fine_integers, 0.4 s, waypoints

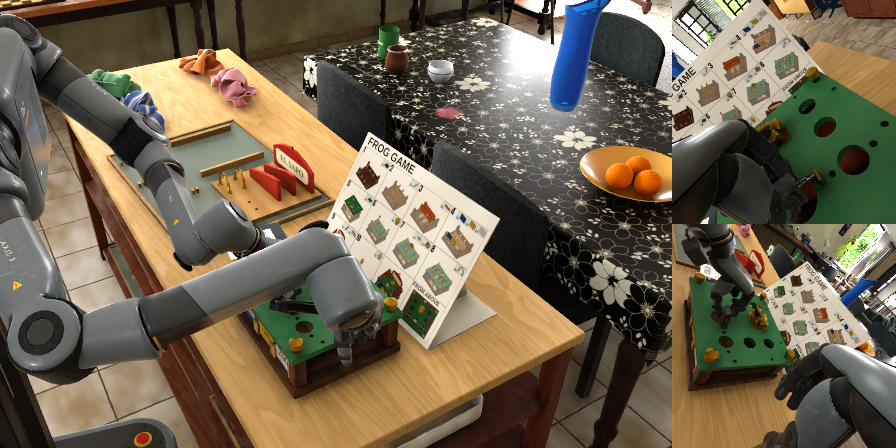R 553 -435 241, 0 0 -100, 54 84 0, 33, tips 16 22 123, 26 71 124, 6 71 124, -13 40 67. L 508 -169 135, -2 4 -100, -97 -26 1, 9, tips 17 -33 123, 25 -58 125, 6 -58 125, -13 -42 56. Base. Camera 326 -1125 983, 23 78 -58, 96 -29 -1
55343,-43476,24148,-8830,-30133,-54,3328,1646,2160,12323,2576,7136,12438,560,7141,12434,-1310,4014,6651,50829,-16883,13488,-24750,18938,636,918,1684,-3256,12322,2451,-5825,12451,560,-5821,12454,-1350,-4214,5633,0,0,0

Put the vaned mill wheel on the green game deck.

55367,-43437,24190,-8829,-30136,-51,3331,1621,2169,12325,2605,7198,12447,560,7148,12431,-1332,4025,6603,50871,-16882,12857,-24762,18928,614,0,1776,-4006,12144,2457,-5458,12355,560,-5452,12340,-1337,-4218,5625,0,2,-2
